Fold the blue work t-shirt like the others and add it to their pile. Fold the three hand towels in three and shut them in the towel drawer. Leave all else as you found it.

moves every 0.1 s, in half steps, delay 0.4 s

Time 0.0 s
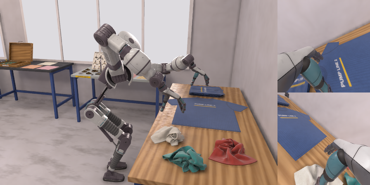C519 R560658624500600500600500499119t521486652i530630654m506630655e446533636 L642652766500600500400500501119t522514652i530370654m506370654e572639867

hold
R506500505t500503501i500497501m500496500 L499502506t500497501i500503501m500504500
R517502515500502500500t500507501i500493501m500493500 L494504517500502500500t500493501i500507501m500507500
R529502527500504500500t500510501i500490501m500490500 L492508532500504500500t500490501i500510501m500510500
R540504537500506500500t500510500i500490500m500490500e572466534 L491514542500506500500t500490500i500510500m500510500
R550508543500508500500t500510500i500491500m500490500 L487520551500508500500t499490500i500509500m500511500
R558516551500510500500t500510500i500491500m500489500 L484526559499510502500t499490500i500509500m500511500
R555522548501508498500t500511500i500490500m500489500 L484532559499510502500t500490500i500510500m500511500
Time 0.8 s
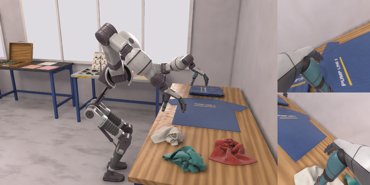C519 R562658626500600500600500498112t521492653i530623655m506625654e449532637 L641653768500600500400500502112t522508653i530377655m506375654e571639868

R534518527503504499500t500505500i500491500m500495500 L484538557500510500500t500499500i500499500m500501500e459520560
R510508507t500504500i500497500m500495500 L487528538500506500500t501490500i500504500m500503500e470508546
Rt500499500i500501500m500499500 L491510514t500499500i500501500e486504520
Rt500509500i500496500m500497500 Lt500496500i500503500m500505500
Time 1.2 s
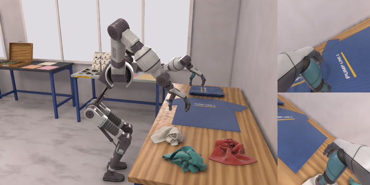C519 R574661636500600500600500492085t522505653i530611655m506611654e468525645 L638658780500600500400500509085t521495653i530389655m506390654e565642879

Rt500501500i500499500 Li500503500
Rt500502500
Ri500500499 Li500499500
Ri500499500 Lt500488499i500506499m500505499
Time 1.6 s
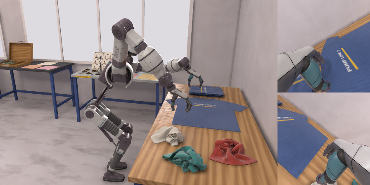C519 R576662638500600501600500491074t522511653i530605655m506605655e475524647 L636662786500600500401500513075t522489653i530393655m506395654e559645888

R500502500 L498502499t500499500i500500499m500501500
R500504500 L500504500t500492500i500507500m500503500
R500506500 L500508500t500506500i500499500m500498500
R500506500 L500508500t500505500m500498500
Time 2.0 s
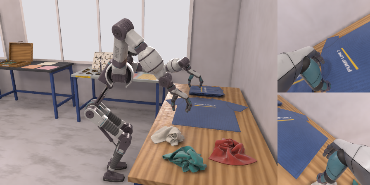C519 R576662638500600501600500491070t522513653i530603654m506604655e475524647 L636663787500600500401500512068t521485653i530396655m506398654e559645888

R500506500 L500506500
R500506500 L500506500
R500506500 L500508500
R500506500 L500508500
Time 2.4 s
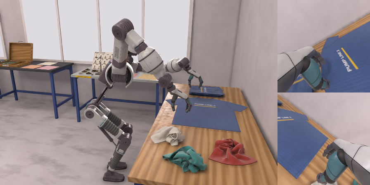C519 R576663638500600501600500491070t522513653i530603655m506604655e475525646 L636664787500600500401500512067t521485653i530398654m506398654e559646888

R500506500 L500506500
R500506500 L500506500
hold
hold
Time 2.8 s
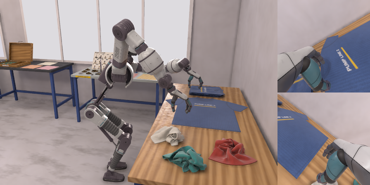C519 R576665638500600501600500491070t522513653i530603655m506604655e476525646 L636665787500600500401500512070t521487653i530397654m506397654e559647888

hold
hold
R502496501499500497500
R504494500500502496500
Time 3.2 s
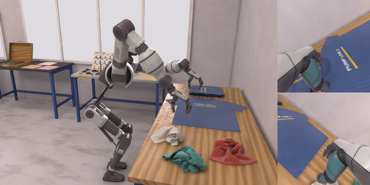C519 R576665638500600501600500491070t522513653i530603655m506604655e477526645 L636666787500600500401500512070t521487653i530397654m506397654e559647888

R507490499501502494500
R510486498502502492500
R512484499503502488500
R514480498504504486500
R515474496503504484500e464516474
R518470495504504482500e457522469
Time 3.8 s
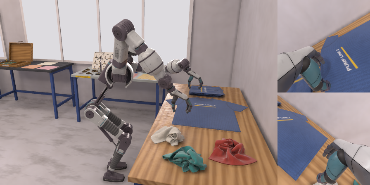C519 R578664638504600501599496490070t522513653i530603655m506604655e474526645 L636666787500600500401500512070t521487653i530397654m506397654e559647888

R519468493505506480500e455526468
R519466493505508480500e454528467
R519462491503508479500e452532466
R519462491504508478500e451538464
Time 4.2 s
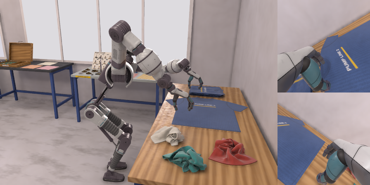C519 R581658638515599504598486487070t522513653i530603655m506604655e467529639 L636666787500600500401500512070t521487653i530397654m506397654e559647888

R518460491506510478500e450542461
R516460490506512478500e451546459
R516460490504512478500e451552459
R514462489505512480500e453558458
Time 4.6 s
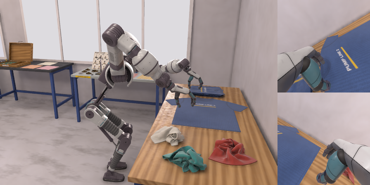C519 R586650636530595505594471481070t522513653i530603655m506604655e456536632 L636666787500600500401500512070t521487653i530397654m506397654e559647888

R511464490506512483500e457560460
R511466492505514485500e461564460
R510468493505514485500e466568460
R508470497506512487500e471570462
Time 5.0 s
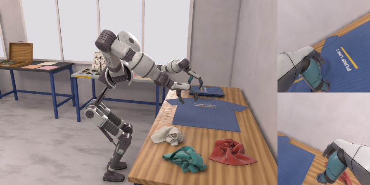C519 R591641633546589506586458472070t522513653i530603655m506604655e446547624 L636666787500600500401500512070t521487653i530397654m506397654e559647888

R506474501506510492500e477572465
R505480504507510494500e482570467
R504484506504510495500e488570468
R502490505502508501500e495572469
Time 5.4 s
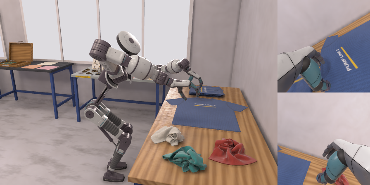C519 R593633631556583504577450461070t522513653i530603655m506604655e438561616 L636666787500600500401500512070t521487653i530397654m506397654e559647888

R500504504499508506500e503574470
R502528501496508514500e517578468
R505554503494504522500e534578470
R510570507495500524500e544574472
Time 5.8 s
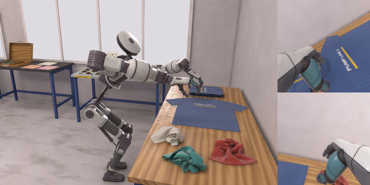C519 R594629632560580503572449454070t522513653i530603655m506604655e435576609 L636666787500600500401500512070t521487653i530397654m506397654e559647888

R511576514496498527500e549572475
R508574521498496528500e553564481
R507570528498494528500e550556484 L499500502
R505564531497490525500e552554489
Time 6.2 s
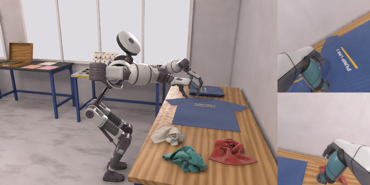C519 R594637633549587500576457452070t522513653i530603655m506604655e441593602 L636666787500600500401500512070t521487653i530397654m506397654e559647888

R504560535497488525500e551556491
R501554536498488523500e549550494
R499550535499488522500
R499540535498488519500
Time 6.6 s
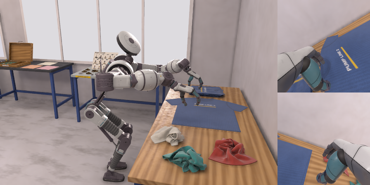C519 R595651637533594500584470454070t522513653i530603655m506604655e450603599 L636666787500600500401500512070t521487653i530397654m506397654e559647888

R498534532499488517500
R498530528499490515500
R497524525499490513500
R497518521499492511500
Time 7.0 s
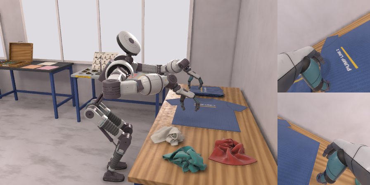C519 R595664644516599501592485463070t522513653i530603655m506604655e460613598 L636666787500600500401500512070t521487653i530397654m506397654e559647888

R499514517498494508500
R499510511499494506500
R499504506
hold
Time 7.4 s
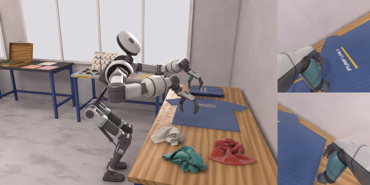C519 R594671651504600500596496472070t522513653i530603655m506604655e468620598 L636666787500600500401500512070t521487653i530397654m506397654e559647888

hold
R500504500 L498508504500502500500
R500512500 L498516508500504500500
R500518500 L497524512500504500500
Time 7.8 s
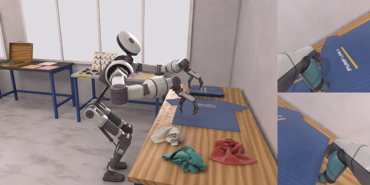C519 R593673653500600500597500475070t522513653i530603655m506604655e470621598 L636666787500600500401500512070t521487653i530397654m506397654e559647888

R500522500 L495532515498504499500
R500530500 L493542519500506500500
R500534500 L492548523500508500500
R500536500 L491550524500508500500
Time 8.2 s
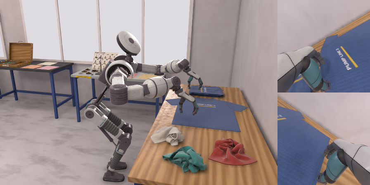C519 R593675653500600500597500475070t522513653i530603655m506604655e470622598 L636668788500600500401500514070t521487653i530397654m506397654e557649890

R498536499 L491550524499508502500e470514530
R498532499 L492546521497506501500
R500528500 L493540519498506499500
R500524500 L492532516500506500500
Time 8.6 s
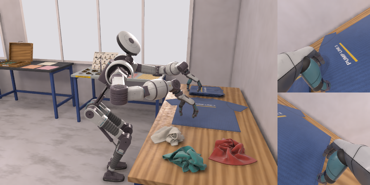C519 R593681653500600500597500475070t522513653i530603655m506604655e470622598 L634678792500600500402500519070t521487653i530397654m506397654e551654896

R500520500 L496526514
R500514500 L498520510500502500500
R500510500 L497516507500502500500
hold
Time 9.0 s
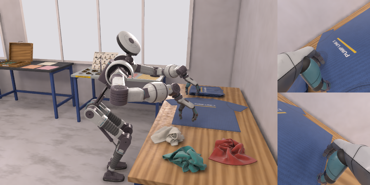C519 R593688653500600500597500475070t522513653i530603655m506604655e470623598 L633687797500600500403500524070t521487653i530397654m506397654e546656900

hold
hold
R501502498 L500502500
R500504500 L500504500
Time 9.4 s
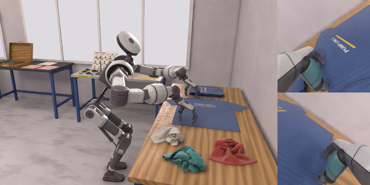C519 R593691653500600500597500475070t522513653i530603655m506604655e470624598 L632691799500600500403500526070t521487653i530397654m506397654e544658902

R500506500 L500506500
R500506500 L500506500
R500506500500502500500 L500506500
R500506500 L502506501
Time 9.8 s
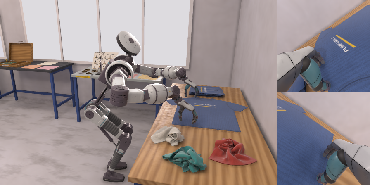C519 R593691653500600500597500475070t522513653i530603655m506604655e470624598 L632692799500600500403500526070t521487653i530397654m506397654e544658902

R500508500 L502508501
R500508500 L500508500
R500506500 L498506499
R500504500 L498506499
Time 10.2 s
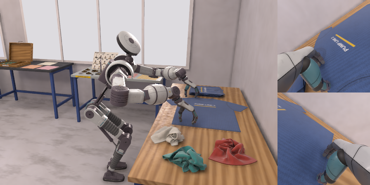C519 R593693653500600500596500474070t522513653i530603655m506604655e470624598 L632693799500600500403500526070t521487653i530397654m506397654e544658902

R500504500
L500502500
hold
hold
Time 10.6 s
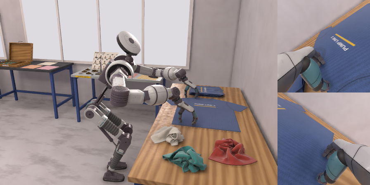C519 R593694653500600500596500474070t522513653i530603655m506604655e470625598 L632694799500600500403500526070t521487653i530397654m506397654e544659902

R500502500 L500502500
R500504500 L500504500
R500506500 L500506500
R500506500 L500508500
R500506500 L500508500
R500506500 L500506500
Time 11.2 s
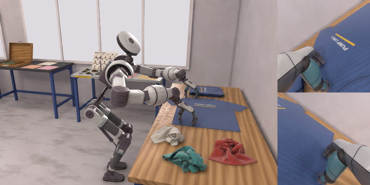C519 R593695653500600500596500474070t522513653i530603655m506604655e471625598 L632695799500600500403500526070t521487653i530397654m506397654e543659902

R500508500 L500508500
hold
Ri500501499 Li500499501
Lm500500501
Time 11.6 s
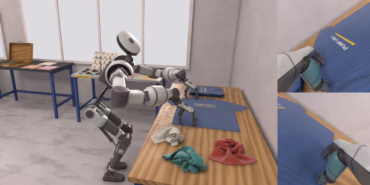C519 R593696653500600500597500474070t522513653i530603655m506604654e471625598 L632696799500600500403500526070t521487653i530397654m506397654e543660902

hold
Rm500499500
hold
Ri500500501
R500508500 L502506501
Rt499500500m500499501 Li501499499
Lm499499500
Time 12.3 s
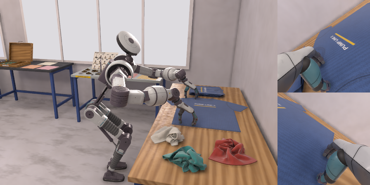C519 R593696653501600500597499474070t522513653i530603655m506603654e471625598 L632696799501600500403501526070t521487653i530397655m506397655e543660902

hold
R500508500
Rt500503500i500497500m500496500 Lt500496500i500504500m500504500
Rt500505500i500496500m500495500 L500508500t500495500i499506500m500505500
Ri500496500m500495500
Rt500505500i500495500m500495500 Lt500495500i500505500m500505500
Rt500504500i500495500m500495500 Li500505500m500505500
Rt500504500i500495500m500495500 Lt500496500i500505500m500505500
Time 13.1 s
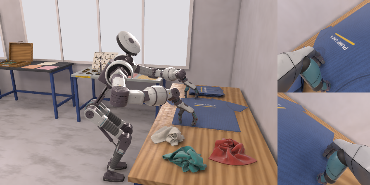C519 R593696653501600500597499474068t521514653i530602655m506602655e471625598 L632696799500600500403500526068t521486653i530398654m505398654e543660902

Rt500504500i500494500m500495500 Lt500496500i500504500m500505500
Rt500504500i500494500m500495500 Lt500495500i500504500m500504500
Rt500504500i500494500m500495500 L502506501i500504500m500504500
Rt500504500i500494500m500495500 Lt500495500i500504500m500504500
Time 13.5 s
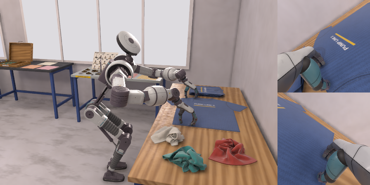C519 R593696653501600500597499474060t521517653i530598655m506597654e471625598 L632696799500600500403500526060t521483653i530403654m506403654e543660902

Rt500505500i500494500m500495500 Lt500495500i500504500m500504500
R500506500t500505500i500493500m500495500 L500508500t500495500i500504500m500504500
R500508500t500505500i500493500m500495500 Lt500495500i500504500m500504500
R500508500t500505500i500493500m500495500 Lt500495500i500504500m500504500
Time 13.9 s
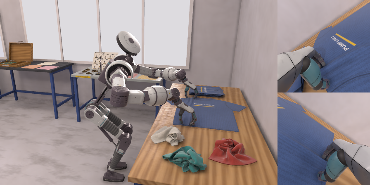C519 R593696653501600500597499474051t521520653i530592655m506592654e471625598 L632696799500600500403500526052t521480653i530408654m506408654e543660902

Rt500505500i500492499m500495500 Lt500494500i500504500m500504500
Rt500506500i500492499m500495500 Li500504500m500504500
Rt500506500i500493500m500495500 Lt500494499i500504500m500504500
Rt500507500i500495500m500495500 Lt500494499i500504500m500504500
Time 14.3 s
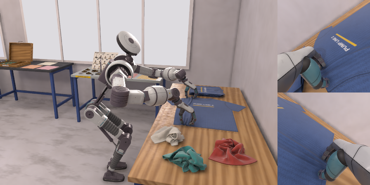C519 R593696653501600500597499474040t521525654i529585655m506586654e471625598 L632696799500600500403500526044t521477653i530412654m506413654e543660902

Rt500507500i500494500m500495500 L501506498t500494500i500504500m500504500
Rt500507499i500493499m500495500 L500506500i500504500m500504500
Rt500507499i500493499m500495500 L500508500t500496500i500504500m500505500
Rt500507500i500493500m500495500 Lt500495500i500505500m500505500
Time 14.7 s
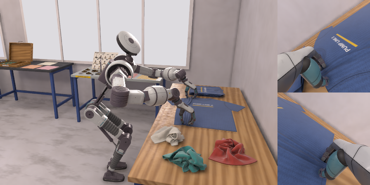C519 R593696653501600500597499474028t521530654i530577655m506579654e471625598 L632696799500600500403500526035t521473653i530417654m506417654e543660902

Rt500505500m500495500 Lt500494500i500505500m500505500
Rt500505500i500493500m500495500 Lt500494500i500505500m500505500
Rt500507500i500492499m500495500 Lt500494500i500505500m500505500
Ri500496499m500495500 L502508501t500494500i500505500m500505500
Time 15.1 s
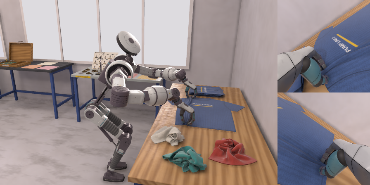C519 R593696653501600500597499474013t521538653i530570655m506572654e471625598 L632696799500600500403500526025t521467653i530422655m506423654e543660902

R500508500t500503499m500494500 Lt500494500i500505500m500505500
Rt500506498i500499499m500497499 Lt500493500i500506500m500505500
Rt502519494i500489496m500496497 Lt500493499i500506500m500506500
Rt503532489i499481492m500492495 L500508500t500497499i500506500m500506500
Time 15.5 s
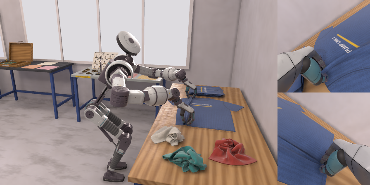C519 R593695653501600500596499474005t521541654i530565656m506567655e471625598 L632696799500600500403500526014t521462654i530427655m506428655e543660902

Rt505541483i498476488m501489494 L500508500i500507499m500506499
R500506500 Lt501482495i500511496m501505497
Lt503468489i499518492m501508495
Lt504458483i498523488m501511493
